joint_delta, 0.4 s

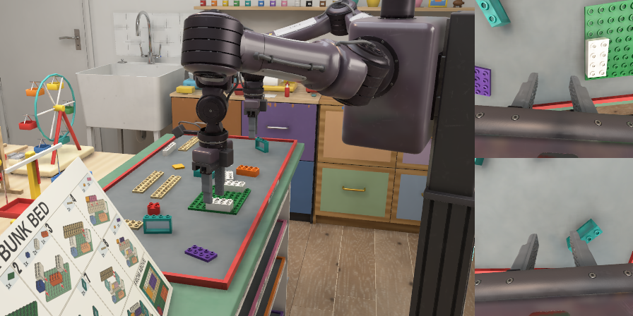R joints 110 41 -125 84 -69 17 -67, 544 -277 84, 0 0 -100, 33 -94 0, 44. L joints 116 57 -124 125 -72 4 -24, 381 241 83, 0 0 -100, 3 -100 0, 44. Torso joints 687. Base. Camera -186 1153 530, 46 -83 -32, -88 -48 0

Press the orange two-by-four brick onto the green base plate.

R507506504523497488516500 L505517497512497495495500 B545443521
